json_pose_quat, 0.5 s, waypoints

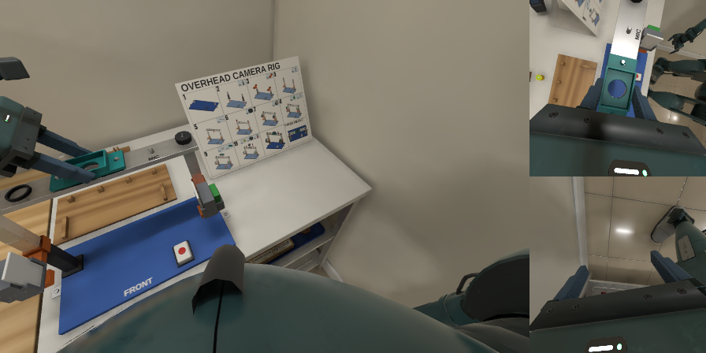R 137 -355 429, 0 -1 -100, -66 76 -1, 110. L 415 261 1057, 18 -46 -87, -94 -35 0, 49. Base. Head -9 49. Camera 107 -12 1326, 65 -10 -75, -15 -99 0
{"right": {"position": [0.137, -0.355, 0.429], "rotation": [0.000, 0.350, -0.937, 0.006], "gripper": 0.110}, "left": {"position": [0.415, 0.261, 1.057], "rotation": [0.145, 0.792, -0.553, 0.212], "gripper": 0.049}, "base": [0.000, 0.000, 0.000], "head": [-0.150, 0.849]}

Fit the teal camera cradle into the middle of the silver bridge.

{"right": {"position": [0.138, -0.355, 0.430], "rotation": [0.000, 0.349, -0.937, 0.006]}, "left": {"position": [0.415, 0.261, 1.054], "rotation": [0.147, 0.793, -0.553, 0.209], "gripper": 0.064}, "head": [-0.149, 0.849]}
